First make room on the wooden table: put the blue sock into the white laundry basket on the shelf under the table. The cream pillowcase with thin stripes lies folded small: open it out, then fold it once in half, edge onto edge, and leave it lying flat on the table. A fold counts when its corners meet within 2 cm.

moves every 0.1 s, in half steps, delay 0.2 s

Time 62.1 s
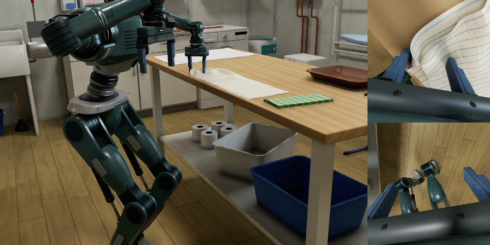C518 R476556555500600500433500425110e419525513 L514598747500600499593500463061e446521772

L500466500e490498498
L500464500e492498498
L500468500e496498498
L500478500e494500500
L500490498
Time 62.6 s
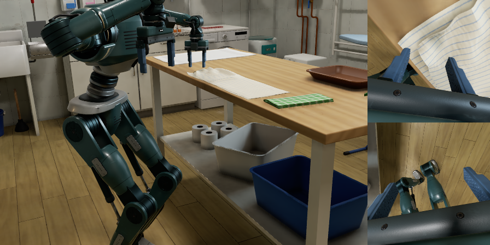C518 R476556555500600500433500425110e419525513 L514590747500600499593500463061e444521772

L500498500
hold
hold
L490510508
L482522516
L484528512
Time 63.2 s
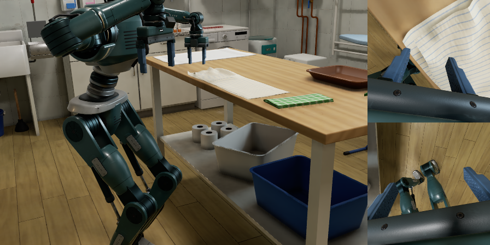C518 R476556555500600500433500425110e419525513 L514587747500600499593500463061e443521772

L492532506
L498532502
L500532500
L500532500
L500528500
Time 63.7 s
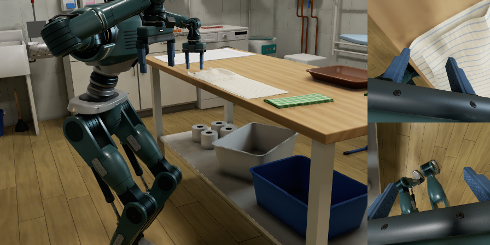C518 R476556555500600500433500425110e419525513 L511595750500600499593500463061e441520771

L500516500
L500506500
L500506500500500500497
L500506500500500500490
hold
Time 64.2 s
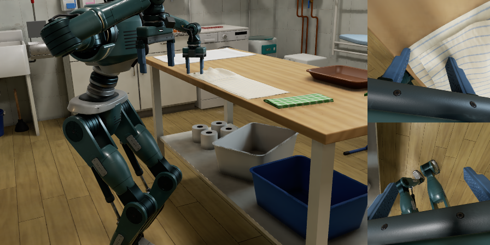C518 R476556554500600500433500425110e419525513 L511600750501600499593499463060e443520772

L498506500500500502509
hold
hold
hold
hold
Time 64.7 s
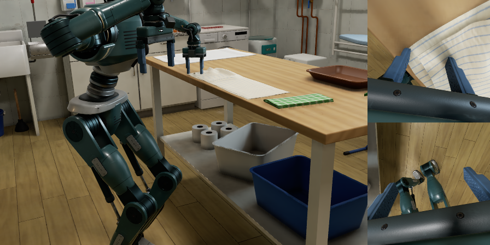C518 R476556554500600500433500425110e419525513 L511600750501600500593499463060e442520772

L508506496500500502490e512510504
L516506494500500502490
L518506492500500502490
L518506492500500502490
L516506494500500502490
L514506494498500502490
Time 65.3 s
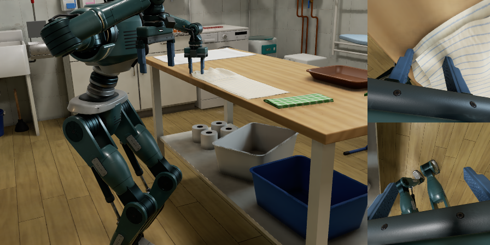C518 R476556555500600500433500425110e419525513 L513600749501600500593499463048e445522772

L512506494498500500490
L508506496500500500490
L506506498500500502490
L500506500500500502490
L500506500500500500491
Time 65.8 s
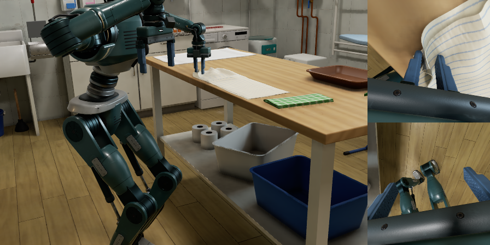C518 R476556555500600500433500425110e419525513 L517600747501600499593499463020e449523773

L498506500500500502495
hold
hold
hold
L508490506498494500500
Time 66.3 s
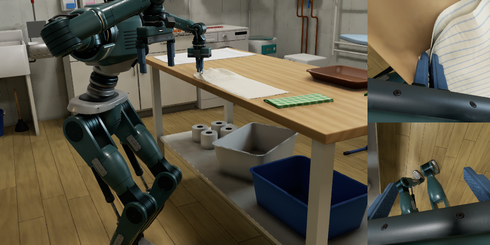C518 R476556554500600500433500425110e419525513 L517600747501600500593499463004e450523773

L516472510498486498500
L526454512500478498500
L530444514500474498500e506508502
L530444516500474498500e510512502
L526448514500476498500
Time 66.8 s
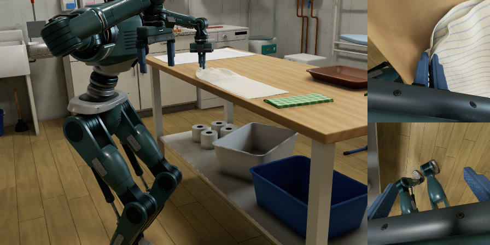C518 R476556555500600500433500425110e419525513 L521593749502600499597498475004e450523773

L522458510500482498500
L516470508500486498500
L508484506
hold
hold
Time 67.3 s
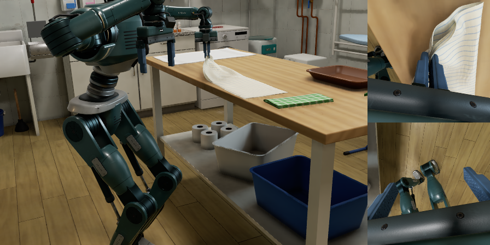C518 R476556555500600500433500425110e419525513 L527581752504600499600496493004e452524774

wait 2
L490510498500508500500
L478522498500516502500
L470530496500522502500
L464534496500526502500
L464534496500528502500
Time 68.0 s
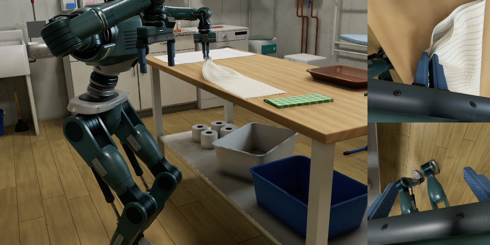C518 R476556555500600500433500425110e419525513 L525583752503600499599497487004e451524773

L468532496500526504500
L474532496500518502500
L482532496500510500500
L486532496e494506500
L490530496
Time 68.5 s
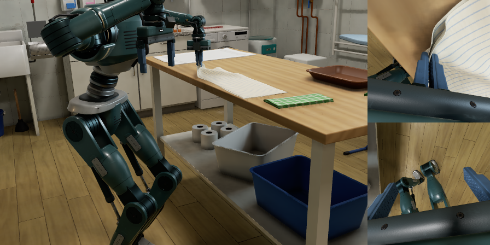C518 R476556555500600500433500425110e419525513 L516593751501600499593499464004e445522772

L494520498
hold
hold
hold
hold
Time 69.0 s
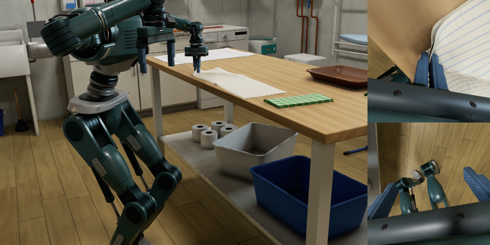C518 R476556555500600500433500425110e419525513 L514599750501600499593499463004e444523772

L500500500500500500540
L500500500500500500540
L500500500500500500540
L500500500500500502540
L500500500500500502540
L502500500500500500540
L502500500500500498540
L500500500500500500533
hold
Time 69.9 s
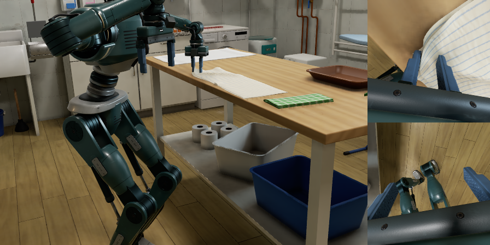C518 R476556555500600500433500425110e419525513 L514599750500600499593499463032e444523772

hold
hold
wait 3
L500498500
L500494500
L500486500
